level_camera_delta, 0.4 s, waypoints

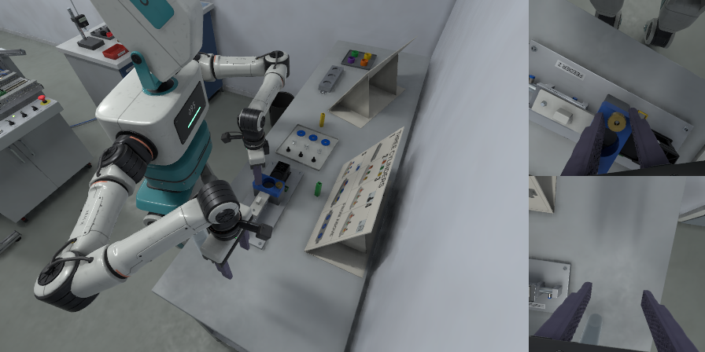R -96 665 276, 0 100 0, -47 0 -88, 72. L -55 768 623, 0 100 0, -16 0 99, 35. Base. Camera 872, -3 77 63, 100 4 0

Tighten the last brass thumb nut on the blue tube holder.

R501499500500500500500 L502499500499390500501 B500500500
